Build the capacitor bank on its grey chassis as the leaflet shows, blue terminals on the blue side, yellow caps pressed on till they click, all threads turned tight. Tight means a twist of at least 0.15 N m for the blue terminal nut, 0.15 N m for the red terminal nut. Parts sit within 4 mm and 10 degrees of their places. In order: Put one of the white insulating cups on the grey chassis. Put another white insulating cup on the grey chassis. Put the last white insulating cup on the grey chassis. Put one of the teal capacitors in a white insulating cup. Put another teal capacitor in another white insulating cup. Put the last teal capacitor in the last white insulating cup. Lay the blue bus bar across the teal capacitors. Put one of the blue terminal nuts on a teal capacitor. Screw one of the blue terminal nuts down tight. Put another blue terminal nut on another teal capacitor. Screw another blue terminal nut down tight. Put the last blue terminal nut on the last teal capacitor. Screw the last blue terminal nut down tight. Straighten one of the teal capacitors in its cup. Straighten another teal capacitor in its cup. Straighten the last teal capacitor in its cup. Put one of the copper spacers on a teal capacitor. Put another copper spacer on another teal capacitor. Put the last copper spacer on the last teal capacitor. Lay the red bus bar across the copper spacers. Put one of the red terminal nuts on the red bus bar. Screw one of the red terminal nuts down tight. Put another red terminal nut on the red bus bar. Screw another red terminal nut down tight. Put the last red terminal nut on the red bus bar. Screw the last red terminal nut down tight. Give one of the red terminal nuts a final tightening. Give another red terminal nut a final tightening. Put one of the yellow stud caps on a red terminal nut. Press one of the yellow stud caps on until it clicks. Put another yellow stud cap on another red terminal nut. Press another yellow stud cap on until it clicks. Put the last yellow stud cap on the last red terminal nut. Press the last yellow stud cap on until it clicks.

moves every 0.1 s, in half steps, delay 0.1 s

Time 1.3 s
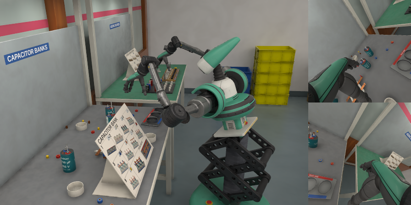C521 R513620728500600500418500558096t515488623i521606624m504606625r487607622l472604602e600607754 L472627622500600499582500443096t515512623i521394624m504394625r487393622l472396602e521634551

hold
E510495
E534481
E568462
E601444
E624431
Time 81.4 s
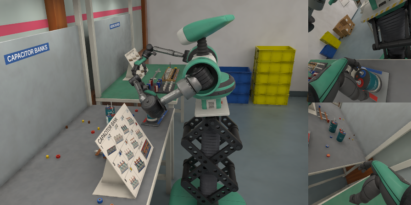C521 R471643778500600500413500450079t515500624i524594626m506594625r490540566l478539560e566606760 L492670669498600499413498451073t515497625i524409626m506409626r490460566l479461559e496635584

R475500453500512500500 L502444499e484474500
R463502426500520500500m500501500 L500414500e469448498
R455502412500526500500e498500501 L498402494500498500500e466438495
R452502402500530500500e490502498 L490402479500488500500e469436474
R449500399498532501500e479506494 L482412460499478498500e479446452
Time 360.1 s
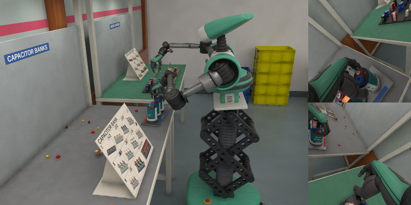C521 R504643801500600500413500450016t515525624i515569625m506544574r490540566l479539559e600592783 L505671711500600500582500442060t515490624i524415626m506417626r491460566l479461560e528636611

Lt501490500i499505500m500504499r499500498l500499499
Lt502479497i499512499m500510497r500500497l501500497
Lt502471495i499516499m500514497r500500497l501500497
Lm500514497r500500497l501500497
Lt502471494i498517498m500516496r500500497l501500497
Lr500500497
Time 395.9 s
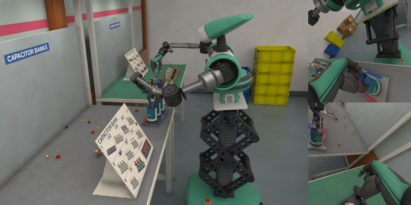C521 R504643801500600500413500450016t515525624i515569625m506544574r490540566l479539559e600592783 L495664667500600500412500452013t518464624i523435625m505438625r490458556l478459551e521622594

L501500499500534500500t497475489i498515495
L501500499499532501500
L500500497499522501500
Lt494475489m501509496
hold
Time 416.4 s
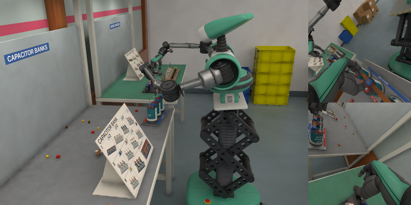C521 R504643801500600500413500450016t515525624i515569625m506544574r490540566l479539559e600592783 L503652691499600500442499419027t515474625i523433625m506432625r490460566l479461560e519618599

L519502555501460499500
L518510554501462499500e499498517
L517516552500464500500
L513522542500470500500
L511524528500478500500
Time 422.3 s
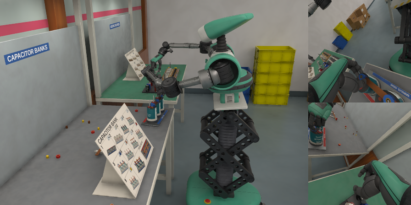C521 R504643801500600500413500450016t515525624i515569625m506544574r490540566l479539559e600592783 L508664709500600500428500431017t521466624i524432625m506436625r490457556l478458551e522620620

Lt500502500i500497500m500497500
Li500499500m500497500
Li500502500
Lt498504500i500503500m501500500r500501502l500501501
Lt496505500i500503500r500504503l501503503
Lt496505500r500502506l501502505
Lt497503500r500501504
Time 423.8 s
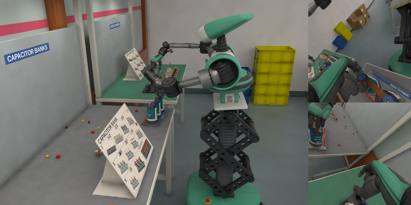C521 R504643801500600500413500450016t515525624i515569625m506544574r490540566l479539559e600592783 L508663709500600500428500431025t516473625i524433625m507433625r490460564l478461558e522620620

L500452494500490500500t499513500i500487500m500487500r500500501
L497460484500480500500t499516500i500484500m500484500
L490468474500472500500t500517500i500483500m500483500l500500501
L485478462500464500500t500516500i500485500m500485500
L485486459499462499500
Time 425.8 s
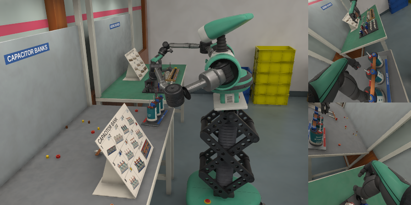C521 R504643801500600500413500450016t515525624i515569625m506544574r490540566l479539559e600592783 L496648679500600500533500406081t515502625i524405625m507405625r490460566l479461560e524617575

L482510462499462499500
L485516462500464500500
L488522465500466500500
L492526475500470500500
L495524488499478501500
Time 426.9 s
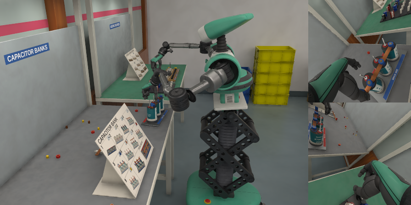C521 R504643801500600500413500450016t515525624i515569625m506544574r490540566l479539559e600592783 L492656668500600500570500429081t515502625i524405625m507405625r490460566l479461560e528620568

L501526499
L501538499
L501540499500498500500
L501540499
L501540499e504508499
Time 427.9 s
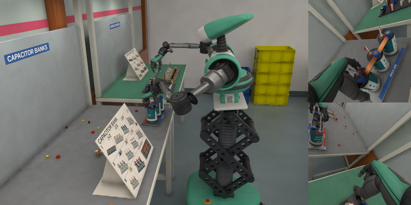C521 R504643801500600500413500450016t515525624i515569625m506544574r490540566l479539559e600592783 L492671667500600500570500429081t515502625i524405625m507405625r490460566l479461560e531625567

Li500502500m500502500
Lt500494500i500507500m500507500
Lt500489500i500512500m500512500
Lt500490500i500512500m500512500
Lt500490500i500512500m500512500
Lt500490500i500498500m500499500
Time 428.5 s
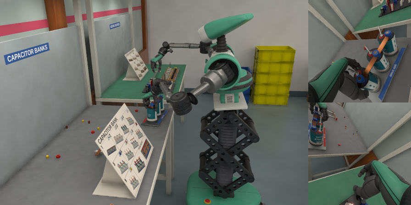C521 R504643801500600500413500450016t515525624i515569625m506544574r490540566l479539559e600592783 L492671667500600500570500429062t515492625i524415625m507416625r490460566l479461560e531625567

Lt500498500i499501500m500501500
Lt501484498i499509499m499508498r500500498l500499498
Lt502472495i498518498m499517496r500500497l501500497
Lt502467493i498520497m499519495l501500497
Lt503465492i498522497m500520495r500500497l501500497
Lt503464492r500500497
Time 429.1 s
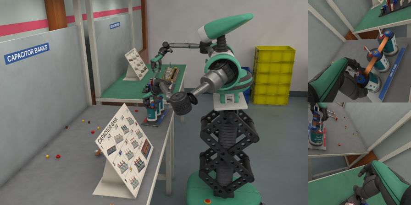C521 R504643801500600500413500450016t515525624i515569625m506544574r490540566l479539559e600592783 L492671667500600500570500429056t515489625i524417625m506419625r491460563l479461557e531625567

Ll500500498
Lt503464491r499500497l500500498
hold
Lr500499497l500499498
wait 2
L501500499500492500500r499499499l500499499
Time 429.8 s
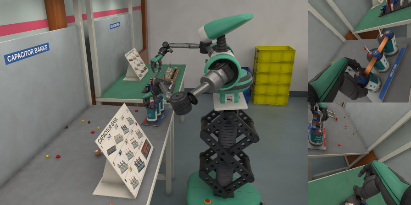C521 R504643801500600500413500450016t515525624i515569625m506544574r490540566l479539559e600592783 L492671667500600500570500429055t515489624i524417625m506419625r490459557l479460552e531625567

L501500499500482500500
L501500499500474500500
L499500499500472500500r500498499l500499499
L499500499500472500500
L499500496499472499500
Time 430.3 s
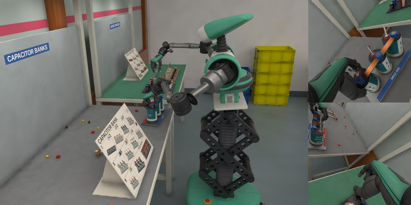C521 R504643801500600500413500450016t515525624i515569625m506544574r490540566l479539559e600592783 L492671667500600500580500440055t510488624i525418625m507419625r490458556l478458551e531626569

L499500496499480499500t511464492
Lt513464492
Lt515464492
hold
L500498497500496500500
L500500497500488500500t516464491i495521496
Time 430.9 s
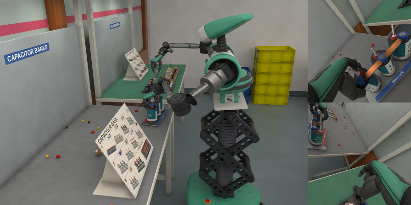C521 R504643801500600500413500450016t515525624i515569625m506544574r490540566l479539559e600592783 L492671667500600500587500450054t509488624i526418625m507420625r490457556l478458551e530627570

L500500497500480500500
L501498501500482500500
L504498504500490500500t514464491m499514496
hold
hold
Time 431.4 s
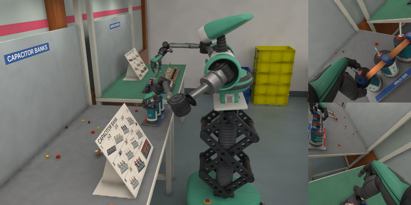C521 R503643800500600501413500450016t515525624i515569625m506544574r490540566l479539559e600592783 L491671666500600500591500458052t512488624i524419625m506424624r490456556l478458551e530628572

hold
L504500504500490500500t515463491m500512497
L504500504500482500500
L505498503500482500500
Lm501508498
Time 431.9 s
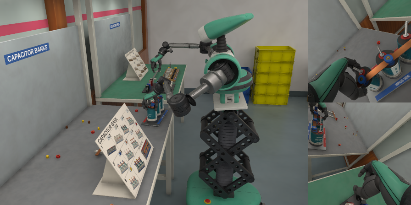C521 R504642800500600501413500450016t515525624i515569625m506544574r490540566l479539559e600592783 L491671665501600499594499465049t513487624i523419625m505428624r490456556l478458551e530629572

Lt513466491m501506498
Lt513467492
L501498501500500500500
hold
hold
hold
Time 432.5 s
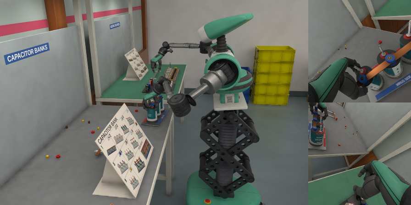C521 R504642800500600501413500450016t515525624i515569625m506544574r490540566l479539559e600592783 L491671664501600499594499466047t516486624i523419625m506428624r490456556l478458550e530629572

L500500500500500500500t510468492m500505499
hold
hold
Lt506471493m500502500
hold
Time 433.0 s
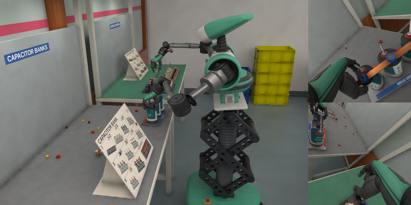C521 R504642800500600501413500450016t515525624i515569625m506544574r490540566l479539559e600592783 L491671664501600498594499467044t518484624i522419625m506431624r490457556l478458550e530629572

Lt503484497i499511499m500501500
Lt500498500i500501500m500500499
Lt500501500i500499500m500499500
Lt501501500i500498500m500498500
Lt501501500i500498500m500497500
Lt502501500i500497500m500497500
Lt501507500i501493500m500488501r500501502l500501501
Lt499513499i501488500m501479501r500502506l501502505
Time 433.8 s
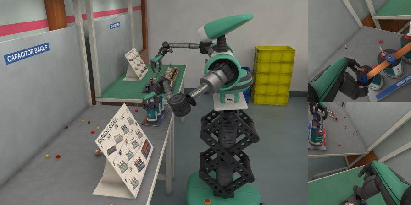C521 R504643801500600500413500450016t515525624i515569625m506544574r490540566l479539559e600592783 L491671664501600499594499467053t518489624i522415625m506426624r490457556l478458550e530629572

Lt498511499i501492500m501484501r500501504l500502504
Lt498504500i501497500m500493500r500502506l501501505
Lt498499500i501502500l501501504
Li500504500r500501504l501501504
Li500503500l500500502
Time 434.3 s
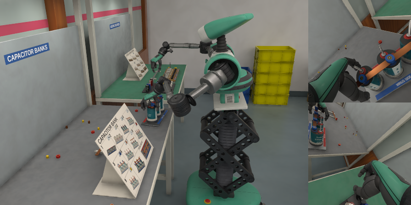C521 R504643801500600500413500450016t515525624i515569625m506544574r490540566l479539559e600592783 L491671664501600499594499467076t516499624i524406625m506409625r490460563l479461557e530629572

Lt500499500r500500502l500500501
Lr500500501
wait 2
L504496507501506501500t500504500i500496500m500496500
L508494515504510502500
L508492512503514500500
L505492506500516500500
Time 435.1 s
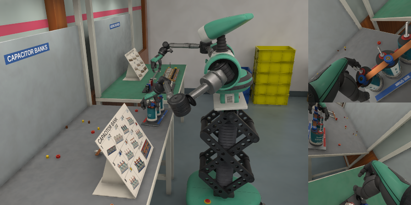C521 R504643801500600500413500450016t515525624i515569625m506544574r490540566l479539559e600592783 L492670666500600500593500462080t515501624i524406625m506405625r490459566l479461559e530629572

L503492503501516501500
L501492501501516501500
L501494501500516500500
L501494501500516500500
L501494501501516499500
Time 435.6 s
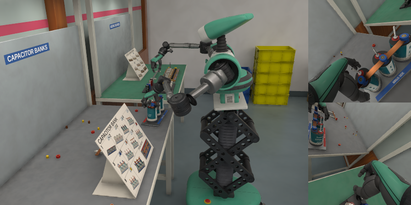C521 R504643801500600500413500450016t515525624i515569625m506544574r490540566l479539559e600592783 L492669667500600500586500449081t515501624i524405625m506405625r490460566l479461559e530627570

L501494501503516500500
L501494501501514501500
L503496503500514500500
L503496503500516500500
L503496503500516500500
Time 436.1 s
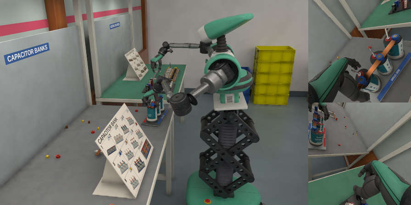C521 R504643801500600500413500450016t515525624i515569625m506544574r490540566l479539559e600592783 L493668668500600501579500438081t515501624i524405625m506405625r490460566l479461559e531626568

L503498503501516501500
L503498503501516501500
L501498501500516500500
L503496503500516500500
L501498504501516499500
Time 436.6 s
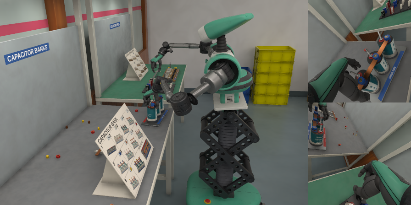C521 R504643801500600500413500450016t515525624i515569625m506544574r490540566l479539559e600592783 L493667668500600501569501427081t515501624i524405625m506405625r490460566l479461559e531625567

L501500504501514499500
L505506506500510500500
L508510509500506500500
L507510507
hold
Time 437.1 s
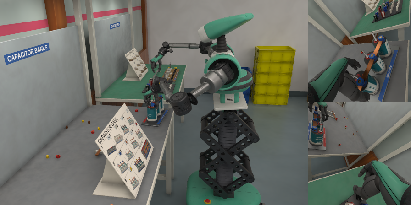C521 R504643801500600500413500450016t515525624i515569625m506544574r490540566l479539559e600592783 L494668670501600501562501421081t515501624i524405625m506405625r490460566l479461559e531625568

hold
hold
L498504494499502501500
L495510491
L492512488e502494493
L494510490499500501500
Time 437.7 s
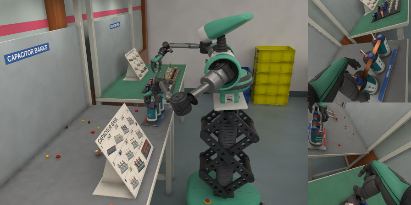C521 R504643801500600500413500450016t515525624i515569625m506544574r490540566l479539559e600592783 L494670669500600501561500421081t515501624i524405625m506405625r490460566l479461559e531625567

L496506493
hold
hold
L500498500t500495500i500504500m500503500
Lt500490500i500509500m500509500
Lt500486500i500513500m500513500
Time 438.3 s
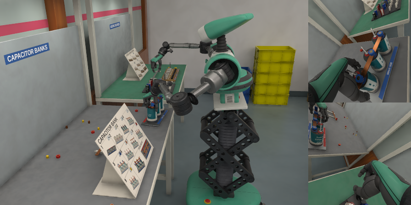C521 R504643801500600500413500450016t515525624i515569625m506544574r490540566l479539559e600592783 L493671668500600500561500421079t515500624i524406625m506406625r490460566l479461559e531625566

Lt500487500i500513500m500512500
Lt500489500i500500501
Lt501486499i499507500r500500499l500500499
Lt502470494i499515498m500513497r500500497l501500498
Lt503458488i498523496m500520495l501500497
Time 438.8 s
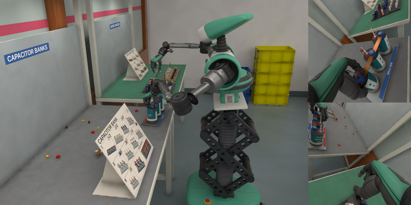C521 R504643801500600500413500450016t515525624i515569625m506544574r490540566l479539559e600592783 L493671668499600500561500421057t515488624i524416626m506416625r490460565l479461558e531625566

Lt503459489r500500497
Lt503458487i498525496m500523494r500500497l501500497
Lr500500497
Lr500500497l500499498
Lr500500497l500500498
hold
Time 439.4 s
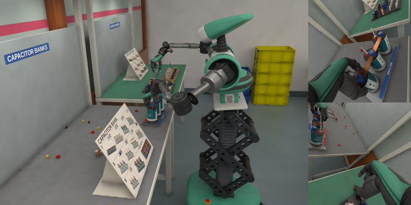C521 R504643801500600500413500450016t515525624i515569625m506544574r490540566l479539559e600592783 L493671668500600500561500421056t515487624i525416625m506416625r490460560l479460554e531625566

Lt504458487r500499498l500499498
L500500500500498500500
L500500500500490500500
L500500500500478500500r499499499l500499499
L499500499500472500500
L497500497500472500500
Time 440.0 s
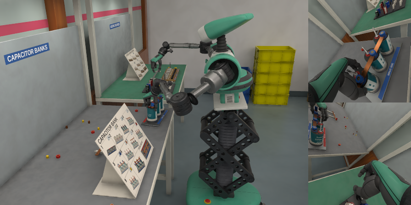C521 R504643801500600500413500450016t515525624i515569625m506544574r490540566l479539559e600592783 L493671668500600500566500425056t513487624i525417625m507416625r490459557l479459551e531626567

L497500497500480500500t509457487r500498499l500499500
hold
Lt513457487i495523496
hold
L497500497500496500500t514457487
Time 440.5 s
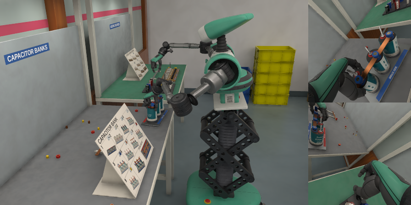C521 R504643801500600500413500450016t515525624i515569625m506544574r490540566l479539559e600592783 L493671668500600500575500434055t510487624i526418626m507416625r490457556l478458551e531627568

L497500497500488500500
L496500496500480500500t515457486m498523494
L497500497500482500500
hold
Lt516456486i495524495
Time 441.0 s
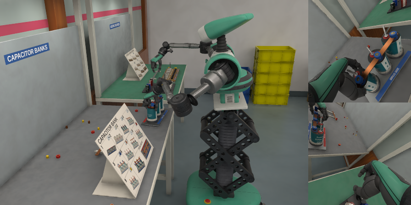C521 R504643801500600500413500450016t515525624i515569625m506544574r490540566l479539559e600592783 L493671668500600500580500440055t510487624i526418626m506416625r490457556l478458551e531628569

hold
Lt513466492i496518497m499517496
Lt504488499i498506500m500506499
L499500499t499500500i500499500m500499500
Lt499501500i500499500m500499500
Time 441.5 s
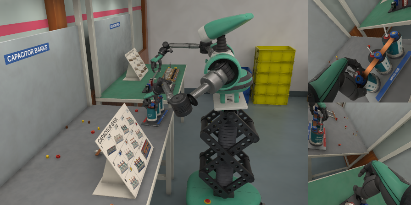C521 R504643801500600500413500450016t515525624i515569625m506544574r490540566l479539559e600592783 L493671668500600500580500440056t511488624i526417625m506416625r490457556l478458551e531628569

Lt500501500i500499500m500498500
Lt500501500i500498500m500498500
Lt501505499i499495500m500495500r500501501l500501501
Lt503511499i498489499m500490500r500500503l500500503
Lt503509500i498492500m500491500r500501504l500501504
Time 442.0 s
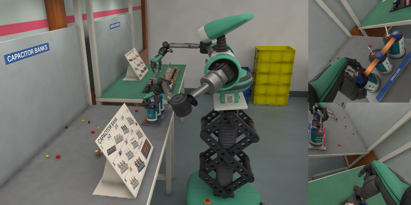C521 R504643801500600500413500450016t515525624i515569625m506544574r490540566l479539559e600592783 L493671667500600500581500442064t511492624i526413626m506413625r490457556l478458551e531628569

Lt503504501i499497500m500496500r500501503l501502506
Li499502500m500501500r500503504
Lm500503500r500502504l500500502
Lt501499500r500502503l500500502
Lr500500502
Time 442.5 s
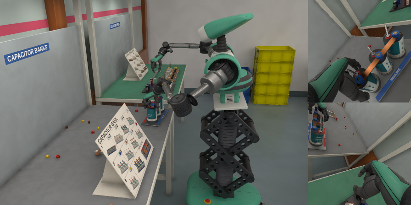C521 R504643801500600500413500450016t515525624i515569625m506544574r490540566l479539559e600592783 L493671668500600500581500442078t515499624i524407625m506407625r490460563l478460558e531628569

Lr500500502
Ll501501501
Lr500499501
hold
L500500497
Lt500496500i500504500m500503500
L500498497t500491500i500509500m500509500
Lt500487500i500513500m500512500
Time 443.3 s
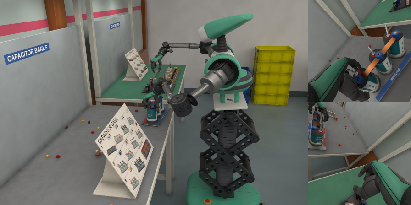C521 R504643801500600500413500450016t515525624i515569625m506544574r490540566l479539559e600592783 L493671667500600500581500442075t515498624i524409625m506408625r490460566l479461560e531628569

Lt500488500i500513500m500512500
Lt500499500i500501500m500501500
Lt501485499i499507500m500506499r500500499l500500498
Lt502468494i498515498m500514496r500500497
Lt504457489i498523497m499520495l501500497
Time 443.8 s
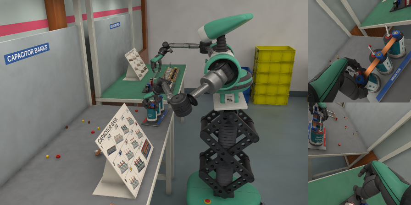C521 R504643801500600500413500450016t515525624i515569625m506544574r490540566l479539559e600592783 L492671667500600500581500442058t515489624i524415625m506416626r490460566l479461559e531628569

Lt504459489m499520495r500500497
Lt504458487i498525496m500523494r500500497l501499497
Lr500500497
Lr500500497l500500498
Lr500500497l500500498
